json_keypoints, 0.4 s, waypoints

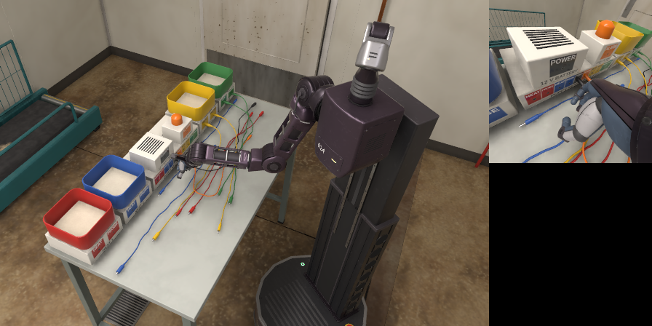R 434 -449 76, 44 -2 -90, -36 -92 -15, 16, tips 14 19 91, 14 59 92, 5 37 62, -8 34 56, -18 33 50. Base. Camera 791 651 1262, -36 -61 -70, -88 48 4
{"arm": {"points": [381.5, -446.7, 183.5, 440.5, -432.8, 78.4, 427.6, -465.9, 73.0], "thumb": [13.8, 19.4, 90.6], "index": [13.9, 59.2, 91.7], "middle": [5.0, 36.6, 62.1], "ring": [-8.4, 33.9, 55.6], "little": [-18.0, 32.7, 49.8]}, "base": [0.0, 0.0, 0.000]}

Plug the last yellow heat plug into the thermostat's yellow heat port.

{"arm": {"points": [470.6, -371.8, 181.6, 519.9, -338.1, 75.9, 525.5, -373.6, 73.3], "thumb": [13.9, 19.1, 90.7], "index": [14.0, 59.8, 91.9], "middle": [4.8, 36.9, 62.2], "ring": [-8.5, 33.8, 55.3], "little": [-17.4, 32.8, 49.1]}, "base": [0.1, -0.2, 0.000]}
